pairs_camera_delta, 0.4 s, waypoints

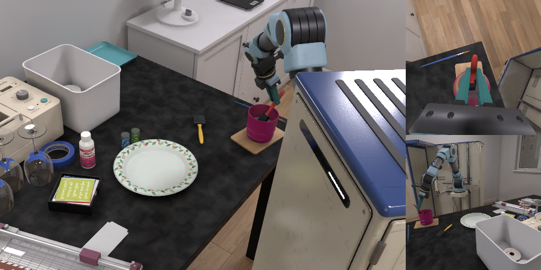R 247 -121 1625, 32 57 76, 54 55 -64, 13. Camera 1032, 8 -78 -62

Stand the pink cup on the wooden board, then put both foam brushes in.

position x=-1 y=+12 z=+9 rotation rx=+0.0 ry=-0.1 rz=+0.0 grip=-13
